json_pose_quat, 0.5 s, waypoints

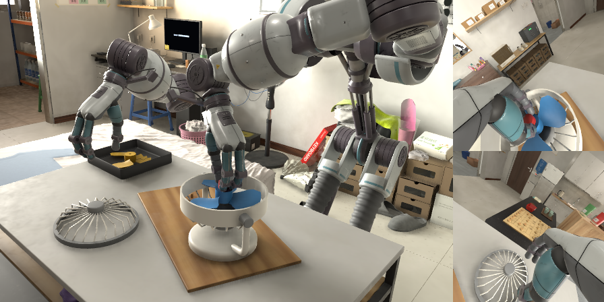R 804 -263 201, 1 1 -100, 99 11 1, 62, tips 21 17 153, 34 99 155, 9 99 154. L 667 55 179, 0 0 -100, -23 -97 0, 18, tips 21 -38 153, 33 -76 154, 9 -77 154. Camera 1283 684 586, -66 -66 -36, -72 70 3
{"right": {"position": [0.804, -0.263, 0.201], "rotation": [0.000, 0.666, 0.746, 0.004], "gripper": 0.062, "thumb": [0.021, 0.017, 0.153], "index": [0.034, 0.099, 0.155], "middle": [0.009, 0.099, 0.154]}, "left": {"position": [0.667, 0.055, 0.179], "rotation": [0.001, -0.993, 0.114, 0.001], "gripper": 0.018, "thumb": [0.021, -0.038, 0.153], "index": [0.033, -0.076, 0.154], "middle": [0.009, -0.077, 0.154]}}

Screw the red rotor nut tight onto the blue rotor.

{"right": {"position": [0.804, -0.262, 0.201], "rotation": [0.001, 0.666, 0.746, 0.004], "thumb": [0.022, 0.016, 0.153]}, "left": {"position": [0.668, 0.057, 0.178], "rotation": [0.000, -0.760, 0.650, 0.003], "gripper": 0.002, "thumb": [0.024, -0.063, 0.145], "index": [0.032, -0.064, 0.150], "middle": [0.008, -0.065, 0.149]}}
